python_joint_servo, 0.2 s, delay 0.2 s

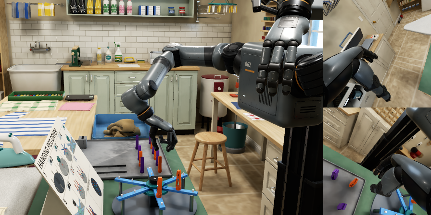R joints 61 74 -74 117 118 -87 -111, 382 -215 125, -2 1 -100, -95 31 2, 27, tips 17 25 123, 26 69 124, 6 69 124, -13 40 67. L joints 69 147 -38 144 108 -79 71, 362 397 481, -1 0 -100, -73 -69 0, 96, tips 17 13 122, 29 -106 123, 6 -107 125, -18 -107 121. Torso joints 803. Base. Camera 808 1005 605, -31 -92 -24, -95 32 2
right.servo_j([1.062, 1.285, -1.284, 2.049, 2.063, -1.520, -1.931])
right.gripper.move(0.027)
right.move_thumb(0.017, 0.025, 0.123)
right.move_index(0.026, 0.069, 0.124)
right.move_middle(0.006, 0.069, 0.124)
right.move_ring(-0.013, 0.040, 0.067)
left.servo_j([1.208, 2.557, -0.660, 2.513, 1.885, -1.376, 1.246])
left.gripper.move(0.096)
left.move_thumb(0.017, 0.013, 0.122)
left.move_index(0.029, -0.106, 0.123)
left.move_middle(0.006, -0.107, 0.125)
left.move_ring(-0.018, -0.107, 0.121)
torso.move(0.803)
base.move(0.000, 0.000, 0.000)

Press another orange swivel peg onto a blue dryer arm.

right.servo_j([0.991, 1.313, -1.325, 2.025, 1.952, -1.535, -2.108])
right.move_thumb(0.017, 0.026, 0.123)
right.move_index(0.025, 0.069, 0.124)
right.move_middle(0.006, 0.068, 0.124)
right.move_ring(-0.013, 0.040, 0.066)
